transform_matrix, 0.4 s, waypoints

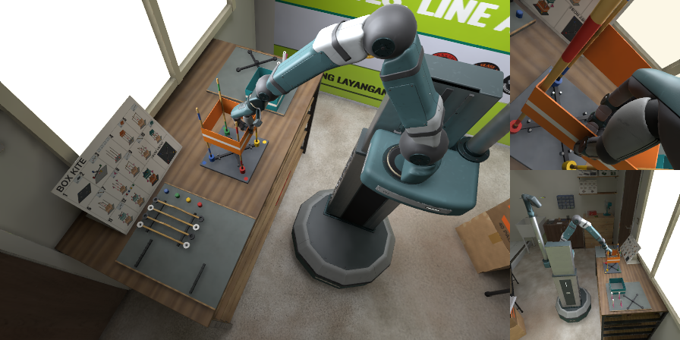R 68 -524 209, 2 16 -99, -3 -99 -16, 0, tips 15 30 126, 20 40 113, 5 42 111. Base. Camera 630 -219 1076, -43 -21 -88, -39 92 -3
matrix: 0.999 -0.032 0.016 0.068 -0.035 -0.986 0.161 -0.524 0.010 -0.162 -0.987 0.209; gripper: 0.000; thumb: 0.015 0.030 0.126; index: 0.020 0.040 0.113; middle: 0.005 0.042 0.111
base: 0.000 0.000 0.000

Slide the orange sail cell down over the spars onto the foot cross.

matrix: 0.999 -0.032 0.020 0.068 -0.034 -0.987 0.157 -0.524 0.015 -0.158 -0.987 0.144; thumb: 0.016 0.058 0.118; index: 0.019 0.030 0.105; middle: 0.004 0.035 0.105
